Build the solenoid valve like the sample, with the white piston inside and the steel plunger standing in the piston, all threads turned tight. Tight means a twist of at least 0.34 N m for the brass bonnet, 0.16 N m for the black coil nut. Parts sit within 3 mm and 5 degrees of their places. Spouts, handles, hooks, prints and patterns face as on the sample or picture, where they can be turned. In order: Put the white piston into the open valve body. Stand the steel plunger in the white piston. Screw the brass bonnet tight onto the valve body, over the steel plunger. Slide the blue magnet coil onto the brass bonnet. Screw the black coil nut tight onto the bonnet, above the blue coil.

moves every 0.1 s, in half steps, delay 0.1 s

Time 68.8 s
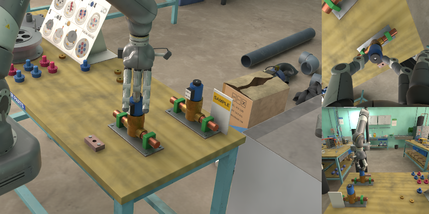C532 R494688577500600500512500401037t500469676i530621660m500529678r470624657e430563525

R500500500500390500500
R500498500501390502500
R500500500500390503500i500503497
R502500499500390500500
R500500500500390500500i500503497
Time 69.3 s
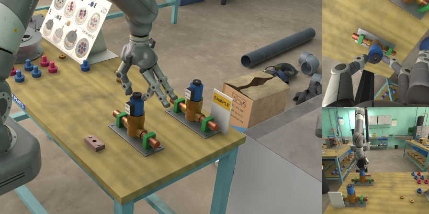C532 R494688577500600500592500462037t500469676i530620661m500529678r470624657e439560519

R499498498500390500500i500503497
R500500500500390500500i500503497
R500500500500390500500i500506494
R500500500500390500500
R502498499498390501500
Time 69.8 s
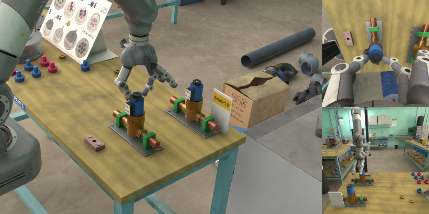C532 R494688577501600500578500562037t500469676i530618663m500529678r470624657e447559513

R502498499498390501500
R500500500500390500500
R499502498501390502500
R499500498500390500500
R502500499500390500500
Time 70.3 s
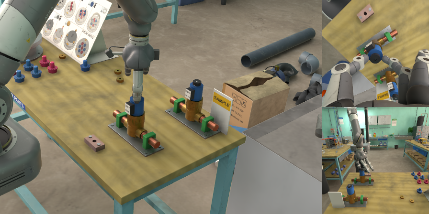C532 R494688577500600500484500599037t500469676i530619662m500529678r470624657e455559507

R500500500498392501500
R500500500498394501500
R501500502500394500500
R500500500500394500500
R500500500500396500500
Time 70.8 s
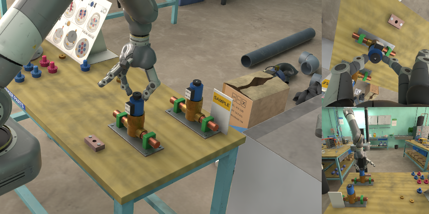C532 R494688577500600500407500536037t500469676i530619662m500529678r470624657e463561502

R500500500500396500500
R500500500500406500500
R500500500500426500500
R500500500501450502500t500505500m500495500
R500500500500474500500
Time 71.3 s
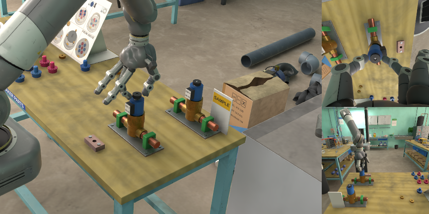C532 R494688577500600500414500449037t500469676i530619662m500529678r470624657e469563498

R500500500500492500500t500505500m500495500
Rt500505500m500495500
Rt500501500m500495500
Rt500503499m500496499
Rt500511496i500503497m500484494r500496504
R500500500500510500500t500519493i500499501m500473488r500493506
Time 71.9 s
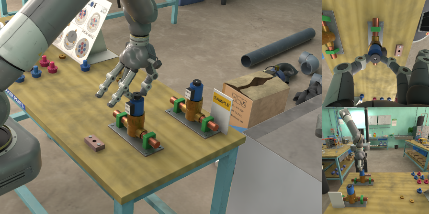C532 R494688577500600500421500439026t500474676i530619662m500523679r470624657e470564498

R500500500500532500500t500522491i500496503m500468485r500493506
R500498500500560500500t500522491i500494504m500468485r500492506
R500498500500586500500i500494505r500492506
R500498500500600500500i500492505r500492506
R499498498500604500500i500492505r500492505
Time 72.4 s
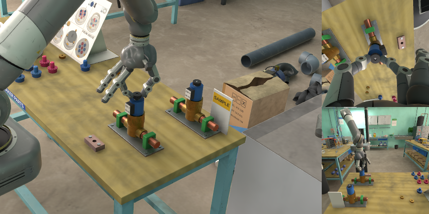C532 R494688577500600500403500478022t500476675i530612667m500522677r470615665e467563500

R499498498500606500500i500493505r500492505
R499498498500606500500i500493504r500492505
R500498500500606500500i500495502r500492505
R500498500499608498500i500500499r500492504
R499498498499610498500i500498501
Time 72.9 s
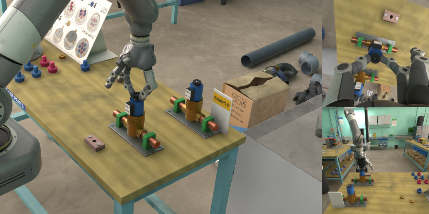C532 R494688577500600500429500571022t500476675i530601674m500522677r470603672e460560504

R499498498500610500500i500495502
R499498498500612500500r500496502
R500498500500612500500
R500498500500610500500t500521492i500497501r500497501
R499498498500610500500
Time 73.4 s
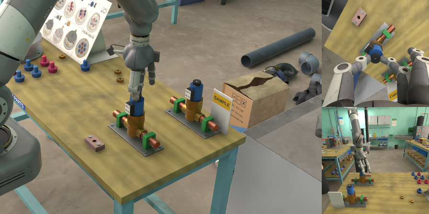C532 R494688577500600500528500596022t500476675i530596676m500522677r470596676e453559510

R500498500500610500500
R500498500500610500500
R500498500499612498500
R500498500499612498500
R500498500500610500500
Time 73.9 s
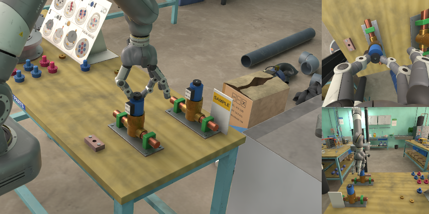C532 R494688577500600500598500522022t500476675i530595676m500522677r470594676e444559515

R500498500500610500500
R500498500500612500500
R500498500500610500500
R500498500500610500500
R500498500500612500500
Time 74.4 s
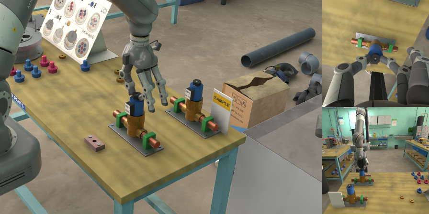C532 R494688577500600500567500426022t500476675i530595676m500522677r470594676e436561521

R502498499499610498500
R500498497499610498500
R499498498500612500500
R502498499500612500500
R502498499500604500500t500515495m500477491
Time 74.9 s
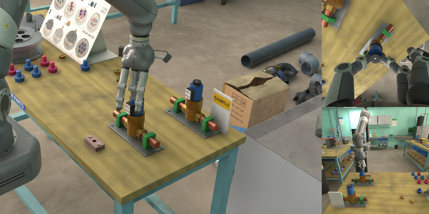C532 R494688577500600500467500406022t500476675i530595676m500522677r470594676e426565528

R499498498499584498500t500504499m500493498
R500498497499560498500t500499500m500501500
R502500499500530500500t500498500m500502500
R500500500t500497500m500503500
Rt500496500i500502499m500504500r500502499
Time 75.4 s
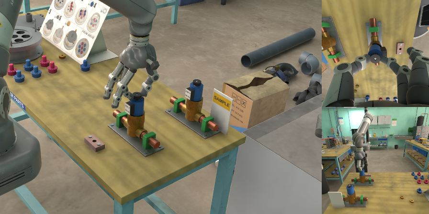C532 R494688577500600500414500448027t500474676i530595676m500524678r470594676e420570534

Rt500495500i500515492m500504500r500515492
Ri500520489r500520489
R499500498500498500500t500498500i500517490
R500500497500478500500i500515490r500514490
R500500500500454500500i500512491r500512491
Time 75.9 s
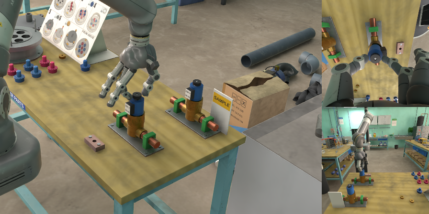C532 R494688577500600500415500448036t500469676i530612667m500528678r470611667e420570534

R501500502500426500500r500510492
R502498499500402500500i500505496
R500498500500390500500
R500498500501390502500i500501499
R500500500501390502500r500501499
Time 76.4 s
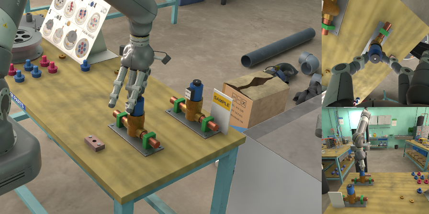C532 R494688576500600500474500404036t500469676i530624657m500529678r470624658e427565528

R500500500500390500500i500501499
R500498500500390500500i500502498
R500500500500390500500
R500500500500390500500
R499500498501390502500i500503497
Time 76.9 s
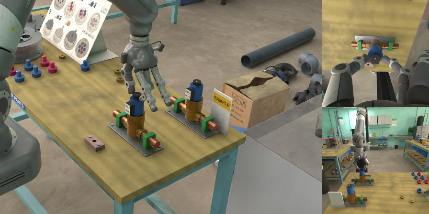C532 R494688577500600500572499430036t500469676i530623659m500529678r470625657e436561521

R499498498501390502500
R502498499500390500500
R500500500500390500500
R500500500500390500500
R500500500500390500500
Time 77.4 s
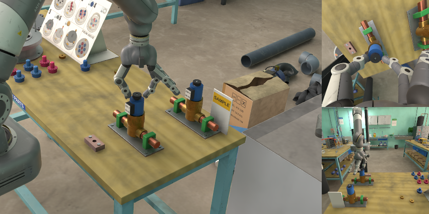C532 R494688577500600500596500529036t500469676i530622659m500529678r470625657e445559515

R500500500498390501500
R500500500498390501500
R502500499500390500500
R500500497500390500500
R500500500500390500500
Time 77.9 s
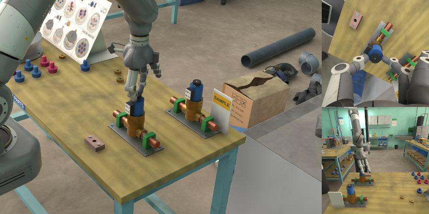C532 R494688577500600500522500598036t500469676i530622659m500529678r470625657e453559509

R500500500500390500500
R500500500498390501500
R500500500498392501500
R500500500501394502500
R500500500500396500500
